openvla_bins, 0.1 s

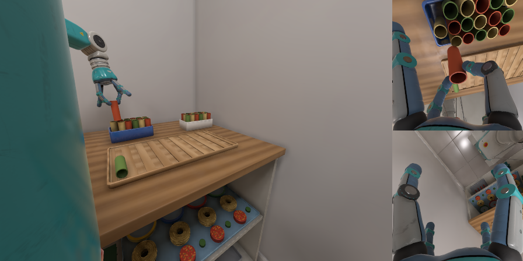R 400 -124 -32, 0 96 30, -64 -23 74, 126, tips 0 -73 123, 72 0 123, 0 72 123, -72 0 123. L -334 -115 529, 24 95 20, 35 -28 90, 24, tips 0 19 123, 91 0 113, 0 -19 123, -92 0 112. Base. Head 50 17. Camera 219, 0 -96 -30

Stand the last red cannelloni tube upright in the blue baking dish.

128 128 128 128 128 128 255 128 128 128 128 128 128 128 128 128 128 128 128 115 124 139 128 118 126 44 128 128 128 128 128 128 128 128 128 128 128 128 128 128 128 128 128
